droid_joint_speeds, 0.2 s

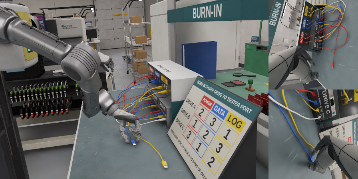R joints 58 42 -115 102 11 -85 96, 557 -265 15, 3 -58 -81, 100 6 0, 15, tips 15 29 134, 16 72 135, 7 47 80, -11 43 71. L joints 0 77 -35 132 7 -51 26, 507 417 209, 34 46 -82, -80 60 0, 11, tips 15 -31 134, 16 -70 135, 7 -47 80, -11 -43 71. Torso joints 909. Base. Camera 459 -1206 523, 12 95 -28, 99 -15 -7

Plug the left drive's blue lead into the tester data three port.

[0.00, 0.00, 0.00, 0.00, 0.00, 0.00, 0.00, 0.90, 0.007, 0.021, 0.000, 0.003, -0.025, 0.000, 0.000, 0.000, 0.000, 0.000, 0.000, 0.000, 0.00, 0.00, 0.00, 0.00, 0.00, 0.00, 0.00, 0.90, 0.000, 0.000, 0.000, 0.000, 0.000, 0.000, 0.000, 0.000, 0.000, 0.000, 0.000, 0.000, 0.000, 0.000, 0.000, 0.00]
